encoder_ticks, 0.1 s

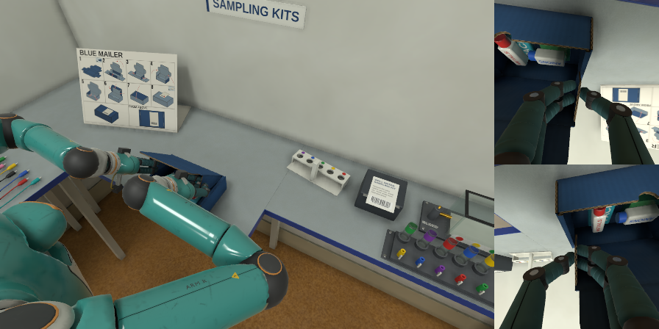R joints 63 45 -62 128 19 -97 -2, 484 -104 117, 74 -1 -67, 6 100 5, 0, tips 0 -8 145, 12 7 146, -12 5 146. L joints 68 43 -67 127 21 -98 3, 479 84 116, 73 1 -68, -6 100 -4, 3, tips 0 11 146, 12 -9 146, -12 -9 146. Torso joints 471. Base. Camera 116 -471 724, 60 35 -72, 49 -87 -1
2760,2559,1345,3510,2260,947,2026,0,0,-8,145,12,7,146,-12,5,146,2820,2536,1285,3495,2283,936,2079,3,0,11,146,12,-9,146,-12,-9,146,471,0,0,2048

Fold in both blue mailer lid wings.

2762,2557,1344,3503,2267,949,2022,0,0,15,132,12,-10,138,-12,-11,139,2821,2534,1286,3510,2286,920,2083,21,0,23,145,12,-21,146,-12,-21,146,471,0,0,2048
